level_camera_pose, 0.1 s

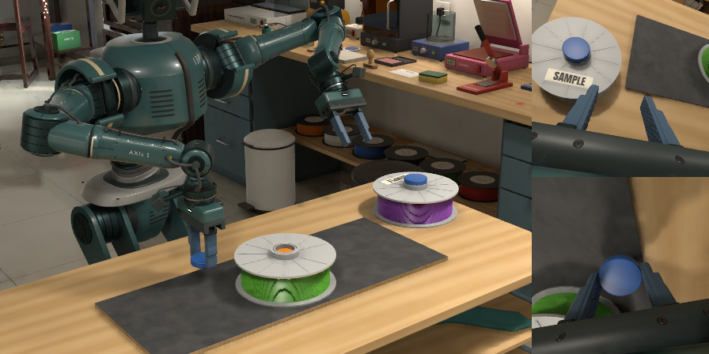R -147 764 1615, 0 100 0, -55 0 83, 52. L 195 645 1988, 34 74 -59, -82 -8 -57, 56. Base. Camera 1679, -1 35 94, 100 3 0
R463691654500600500445500583052 L549661747534574441418492443056 B500500500

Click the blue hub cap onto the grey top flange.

R464681654500600500445500583043
